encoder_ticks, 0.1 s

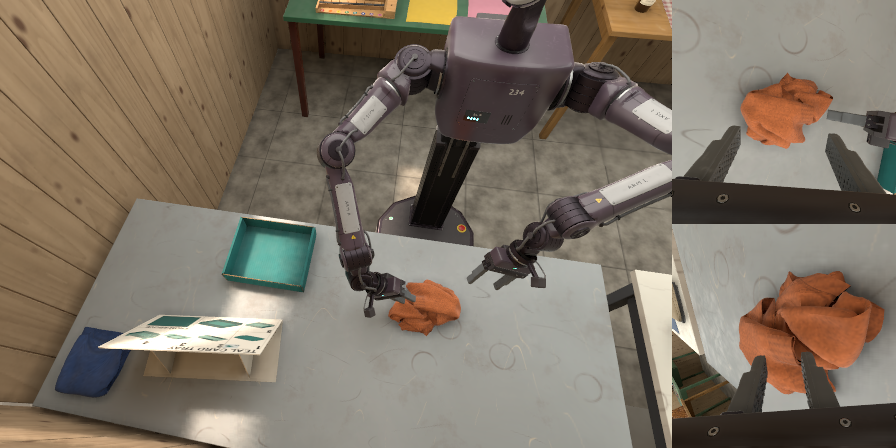R joints 71 37 -110 62 -29 42 -53, 555 -132 97, -1 74 -67, 1 -67 -74, 32. L joints 105 38 -118 108 -43 -2 -12, 523 56 257, 28 -36 -89, 10 -91 40, 80. Torso joints 833. Base. Camera 924 -258 1231, -46 -11 -88, -18 98 -3
2859,2474,800,2758,1722,2524,1448,32,3247,2477,708,3275,1557,2021,1915,80,833,0,0,2048

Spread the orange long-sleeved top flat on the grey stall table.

2828,2436,806,2723,1742,2511,1451,32,3247,2477,708,3274,1557,2022,1914,80,833,0,0,2048
